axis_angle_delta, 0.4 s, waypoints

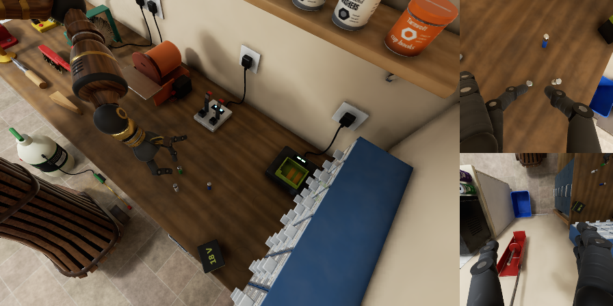R 664 30 574, 0 0 -100, 0 100 0, 126, tips 0 -75 145, 23 74 147, 0 74 147, -23 74 147. L 423 487 98, 45 23 -86, 43 -90 -2, 27, tips 0 23 145, 23 -100 131, 0 -22 147, -23 -100 131. Camera 732 337 751, -25 41 -88, 78 62 7

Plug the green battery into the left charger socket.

right position: 0.2 -0.2 -0.1; rotation: 0.58 0.81 0.04 0.1
left position: -1.6 0.7 -2.5; rotation: 0.22 0.91 -0.34 0.9; gripper: 2.7; thumb: 0.0 0.0 0.0; index: 0.0 -0.3 -0.3; middle: 0.0 0.0 0.0; ring: 0.0 -0.3 -0.3
